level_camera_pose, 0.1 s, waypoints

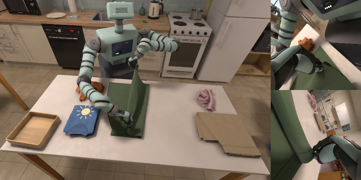R -31 710 444, 19 94 -29, 98 -17 7, 0, tips 13 41 101, 19 48 105, 4 46 104. L 3 609 873, 14 99 0, 99 -14 -5, 0, tips 12 -30 105, 18 -41 105, 2 -40 105. Base. Camera 1610, 2 70 72, 100 -2 0
R492678361519594471598483507000t500500500i500500500m500500500 L501652468514599500599486495000t500500500i500500500m500500500 B500500500

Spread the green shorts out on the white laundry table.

R493678361518594471598483507000t504523486i497480490m500492496 L500652468513599500599487495000t505462479i496523487m502510494
